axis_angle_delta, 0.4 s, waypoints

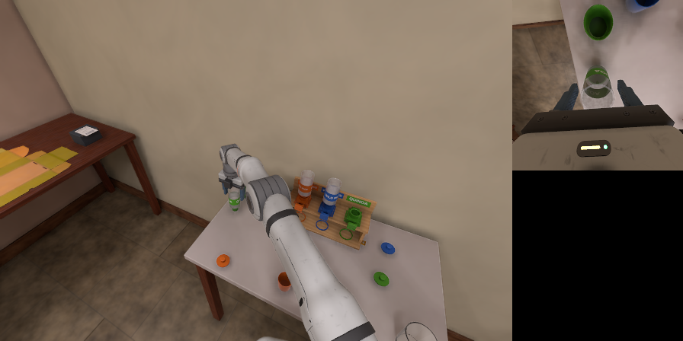R 697 399 101, -1 -1 -100, -28 -96 1, 74. Base. Camera 7 166 856, 75 14 -65, 19 -98 0

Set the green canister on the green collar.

position: 0.0 0.0 0.0; rotation: -0.37 -0.30 0.88 0.7; gripper: 4.8
base: -0.1 0.0 0.0
